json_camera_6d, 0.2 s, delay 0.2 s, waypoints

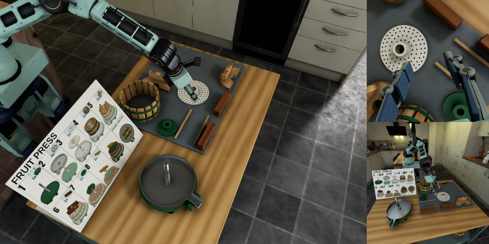R 27 -120 1124, 32 33 89, 48 75 -45, 60. Base. Camera 1867, 0 -57 -82
{"arm": {"position": [0.027, -0.120, 1.124], "rotation": [0.814, -0.575, -0.079, 0.484, 0.748, -0.455], "gripper": 0.060}, "base": [0.000, 0.000, 0.000]}

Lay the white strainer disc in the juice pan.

{"arm": {"position": [-0.002, -0.140, 1.171], "rotation": [0.584, -0.762, -0.279, 0.634, 0.643, -0.430], "gripper": 0.060}, "base": [0.000, 0.000, 0.000]}
